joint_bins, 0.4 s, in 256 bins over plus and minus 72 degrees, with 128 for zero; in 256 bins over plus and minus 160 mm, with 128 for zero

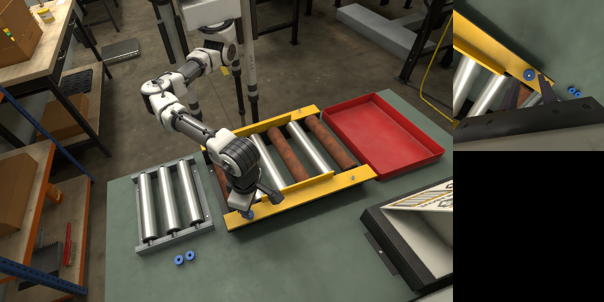R joints 50 98 -87 78 97 -94 158, 827 -108 151, 0 0 -100, 77 -63 0, 38. Torso joints 614. Base. Camera 1137 -170 768, -65 8 -76, 28 95 -15

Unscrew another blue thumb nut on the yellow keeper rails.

129 124 126 130 124 131 130 88 128 128 128 128
